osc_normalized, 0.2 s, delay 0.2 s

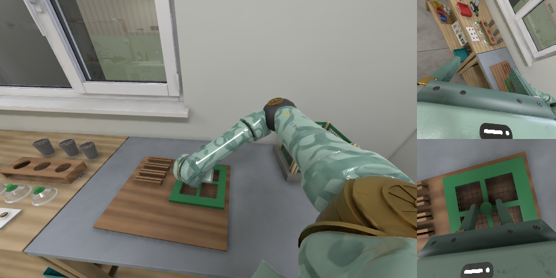R 488 -310 48, 35 -45 -82, -78 -62 0, 41. L 302 364 425, 84 -22 -50, 1 -91 42, 110. Base. Head -42 35. Camera 166 -59 526, 60 -55 -58, -67 -74 0

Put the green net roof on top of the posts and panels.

[-0.002, -0.005, 0.000, 0.000, 0.000, 0.000, 0.97, 0.000, 0.000, 0.000, 0.000, 0.000, 0.000, -1.00, 0.000, 0.000, 0.000, 0.000, 0.000]
